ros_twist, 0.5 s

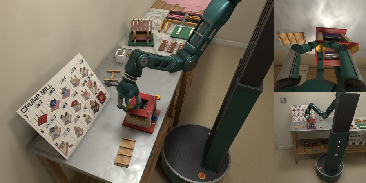R 375 391 993, -1 0 -100, -39 -92 1, 21, tips 0 -18 152, 17 10 153, -16 9 153. Base. Camera 89 965 1700, 28 -67 -69, -92 -39 0

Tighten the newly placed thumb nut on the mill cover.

twist: {linear: {x: 0.001, y: 0.000, z: 0.000}, angular: {x: 0.01, y: 0.00, z: 0.99}}
gripper: {position: 0.028}
thumb: {thumb_x: 0.000, thumb_y: -0.024, thumb_z: 0.007}
index: {index_x: 0.028, index_y: 0.016, index_z: 0.011}
middle: {middle_x: -0.029, middle_y: 0.016, middle_z: 0.011}
cmd_vel: {linear: {x: 0.000, y: 0.000}, angular: {z: 0.000}}
